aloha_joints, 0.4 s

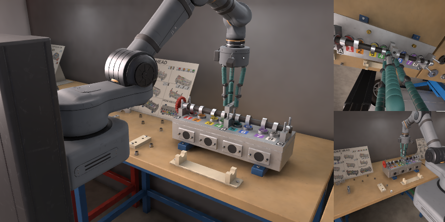R joints 10 1 40 78 -20 73 -92, 638 -111 1023, 0 0 -100, 87 -50 0, 28. Torso joints 822. Base. Camera -318 -538 1359, 75 56 -34, 60 -80 0
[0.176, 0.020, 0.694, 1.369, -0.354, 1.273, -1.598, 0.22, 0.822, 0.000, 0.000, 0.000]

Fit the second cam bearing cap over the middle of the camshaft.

[0.174, 0.022, 0.706, 1.388, -0.341, 1.234, -1.586, 0.14, 0.822, 0.000, 0.000, 0.000]
